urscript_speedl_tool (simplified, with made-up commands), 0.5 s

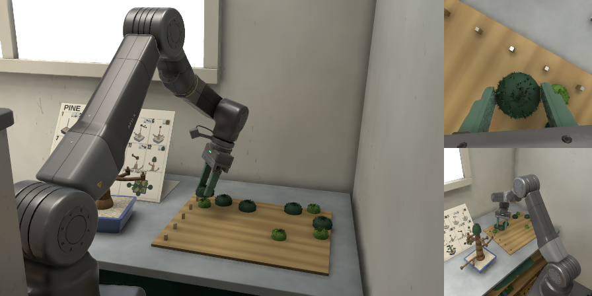R -38 462 1114, -33 94 -11, -32 0 95, 52. Base. Camera 555, 1 29 96, 100 -2 0

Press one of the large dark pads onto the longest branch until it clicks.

speedl(in_tool([0.158, 0.144, -0.078, 0.18, -0.01, -0.47]), a=5)
rq_move(156)
set_base([0.000, 0.000, 0.000])
